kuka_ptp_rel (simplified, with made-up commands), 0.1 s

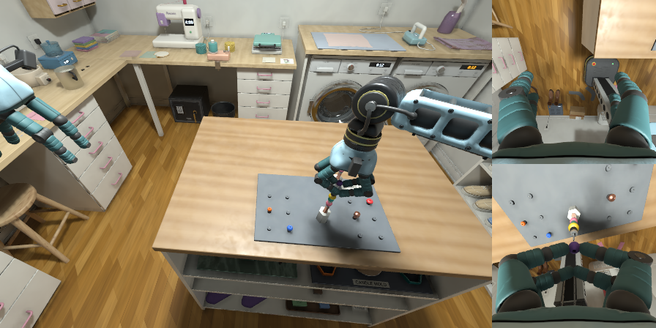R joints 102 46 -99 101 -75 91 -21, 448 -176 162, -14 4 -99, -26 -97 0, 10, tips 19 -13 109, 19 14 109, -19 6 109, -19 -7 108. L joints 3 116 18 108 121 -100 114, 375 381 323, 0 0 -100, 0 -100 0, 112, tips 19 66 131, 19 -66 131, -19 -66 131, -19 66 131. Torso joints 722. Base. Camera 134 8 563, 69 6 -72, 9 -100 0

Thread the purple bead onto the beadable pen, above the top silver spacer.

R: PTP_REL {A1 -0.27, A2 0.09, A3 -0.14, A4 0.23, A5 -0.26, A6 -0.32, A7 0.10}
R: GRIP(6.4)
